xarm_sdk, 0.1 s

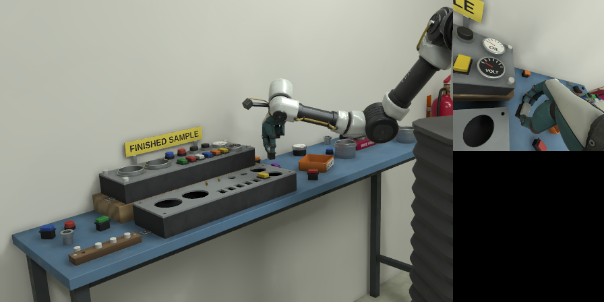R 445 -511 113, -1 0 -100, 5 -100 0, 27, tips 15 26 124, 24 68 125, 6 69 125, -11 42 56, -22 42 51. Base. Camera 728 1154 535, -8 -97 -24, -99 10 -6
arm.set_servo_cartesian([445.0, -510.9, 112.7, 179.9, 0.4, 3.1])
arm.set_gripper_position(238)
arm.move_thumb(14.8, 26.5, 123.8)
arm.move_index(23.5, 68.0, 125.0)
arm.move_middle(6.4, 68.7, 125.2)
arm.move_ring(-10.5, 42.1, 55.9)
arm.move_little(-22.1, 41.8, 51.1)
base.move(0.0, 0.0, 0.0)

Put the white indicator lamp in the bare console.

arm.set_servo_cartesian([474.0, -466.1, 118.1, 180.3, 0.0, 9.9])
arm.set_gripper_position(108)
arm.move_thumb(16.9, 45.9, 118.2)
arm.move_index(22.4, 57.4, 122.1)
arm.move_middle(5.9, 58.0, 121.7)
arm.move_ring(-10.7, 42.4, 55.7)
arm.move_little(-21.6, 41.4, 51.5)
